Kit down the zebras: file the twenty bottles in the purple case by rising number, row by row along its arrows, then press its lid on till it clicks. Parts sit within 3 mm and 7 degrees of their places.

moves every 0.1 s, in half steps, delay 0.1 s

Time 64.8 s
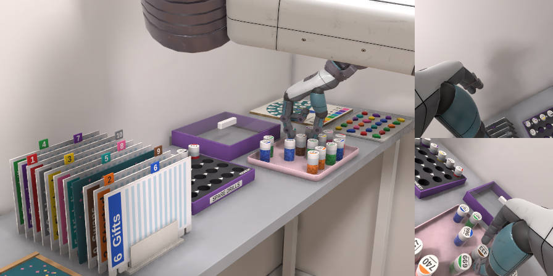C519 R560616593500600500407500536019t521530654i523583655m509555593e698538582 L478500519500600500581500442119t522514652i530370654m506370654e495511409

Ri500494500
Rt500501500i500497500
Rt501506498i501493498m500500499
Rt501513496i502487496m500499496
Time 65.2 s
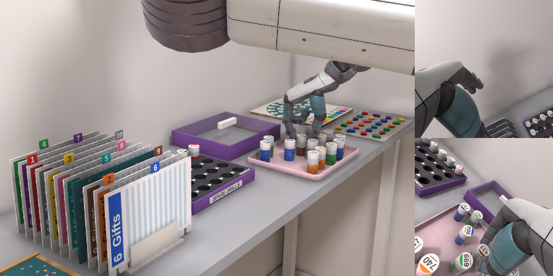C519 R560618593500600500407500536012t521534654i523578656m509555593e697538582 L478500519500600500581500442119t522514652i530370654m506370654e495511409

R500496500t502519495i503483494
R500476500m500500496
R500454500t502518495i503483494m500500496
R500432500m500500496
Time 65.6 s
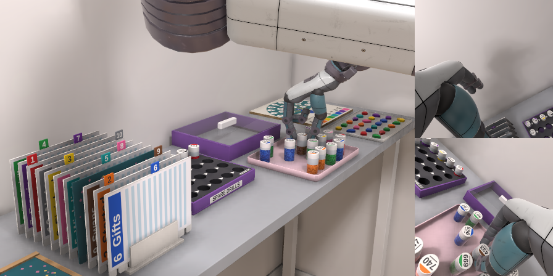C519 R560616593500600500407500536009t521536653i524576655m509554589e698538582 L478500519500600500581500442119t522514652i530370654m506370654e495511409

R497424497m500500496
R471436481499496498500e479482506
R443460463499490498500m500500496e447490512
R422482450500486500500e424502512
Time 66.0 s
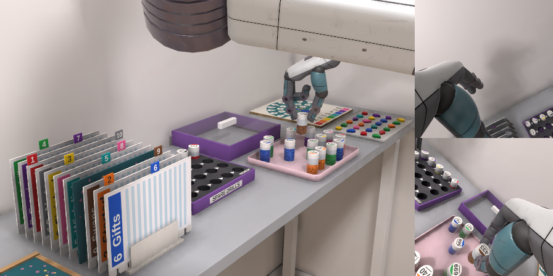C519 R560603593500600500407499536009t521536653i524576655m509554585e697534583 L478500519500600500581500442119t522514652i530370654m506370654e495511409

R414496444500486500500m500500496e417510510
R411498441500486500500e411508508
R413500440500484500500
R414500442500484500500m500501498
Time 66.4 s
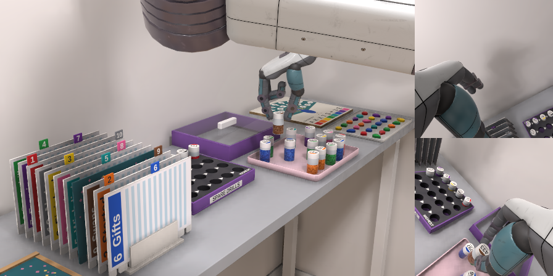C519 R541599581500600500403500526009t521536653i524576655m509554580e681535585 L477500519500600500581500442119t522514652i530370654m506370654e495511409

R412500443501486502500
R412500443501486502500e410508493
R414500442500486500500e412504491
R414498442500484500500e411504487
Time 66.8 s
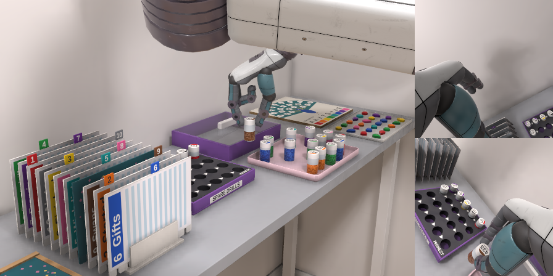C519 R525599570500600500401500516010t521536653i524576655m509555579e661538585 L478500519500600500581500442119t522514652i530370654m506370654e495511409

R413500440501484502500e411510483
R414500442501486502500e410506479
R414500442501486502500e409504475
R413500440501486502500e410504471
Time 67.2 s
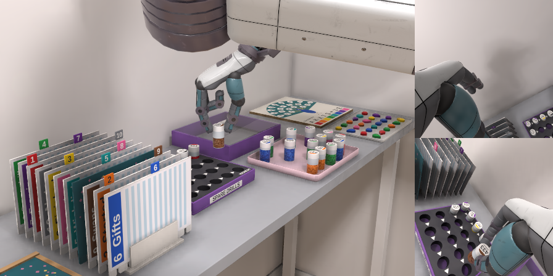C519 R504599556500600500400500504010t521536653i524576655m509555578e642539581 L478500519500600500581500442119t522514652i530370654m506370654e495511409

R414502442500486500500e411506466
R419512447500486500500e418512464
R432528454501488502500e431518466
R458548473e460526477
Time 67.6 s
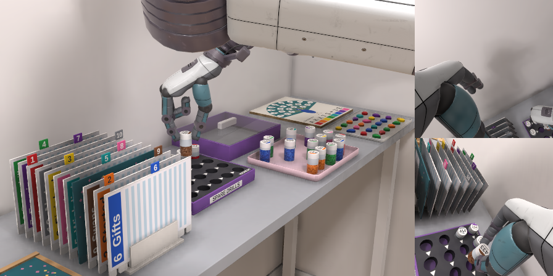C519 R486600544501600500400501493010t521536653i524576655m509555578e623540574 L478500519500600500581500442119t522514652i530370654m506370654e495511409

R487560491501498502500e486530488
R502544501
hold
hold
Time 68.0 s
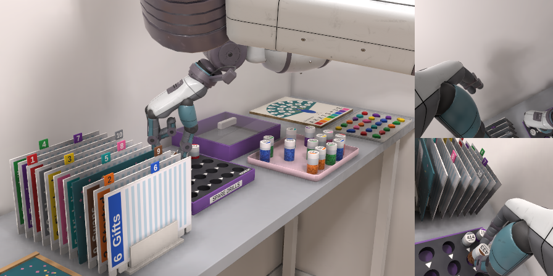C519 R481610541500600500400500490010t521536653i524576655m509555578e617545571 L477500519500600500581500442119t522514652i530370654m506370654e495511409

hold
R500506500
R501510502
R501512502
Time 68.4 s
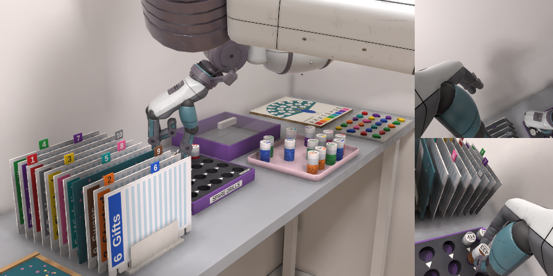C519 R481611541500600500400500490010t521536653i524576655m509555578e617545571 L478500519500600500581500442119t522514652i530370654m506370654e495511409

R501512502
R500508500
hold
hold
